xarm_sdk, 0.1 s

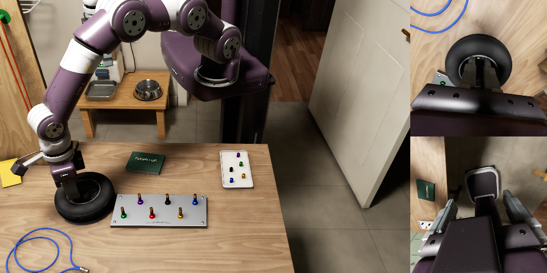R 350 -1 237, 0 0 -100, 0 -100 0, 94. L 517 355 61, -1 0 -100, 4 -100 0, 16. Base. Camera 427 1013 747, -29 -70 -65, -93 36 2
right.set_servo_cartesian([350.3, -0.8, 237.5, 179.9, 0.1, 0.0])
right.set_gripper_position(850)
left.set_servo_cartesian([516.6, 354.9, 60.6, 179.9, 0.3, 2.1])
left.set_gripper_position(142)
base.move(0.0, 0.0, 0.0)

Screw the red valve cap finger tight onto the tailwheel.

right.set_servo_cartesian([350.2, -0.7, 237.5, 179.9, 0.1, 0.0])
left.set_servo_cartesian([516.7, 355.7, 60.4, 179.8, 0.4, 7.6])
base.move(0.1, 0.0, 0.0)
